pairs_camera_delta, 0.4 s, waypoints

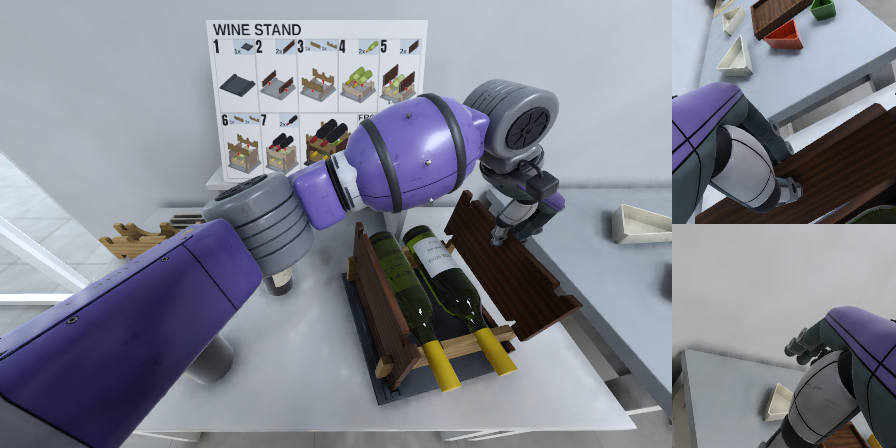R 441 -61 237, 22 46 86, 52 -80 29, 96, tips 15 -12 123, 21 106 124, 4 106 125, -13 107 122. L 289 26 381, 0 73 68, -99 10 -10, 7, tips 14 -34 125, 22 -56 126, 5 -57 125, -13 -56 122. Base. Head 0 43. Camera 513, 0 -73 -68

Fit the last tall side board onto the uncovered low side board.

R: position x=+0 y=+0 z=+0 | L: position x=+2 y=+2 z=+6 rotation rx=-0.7 ry=-2.6 rz=-3.1 grip=-7 thumb thumb_x=+1 thumb_y=-19 thumb_z=-7 index index_x=-1 index_y=+12 index_z=-5 middle middle_x=+0 middle_y=+3 middle_z=-1 ring ring_x=+1 ring_y=+4 ring_z=-2 | base forward=+0 left=+0 turn_left=+0.0
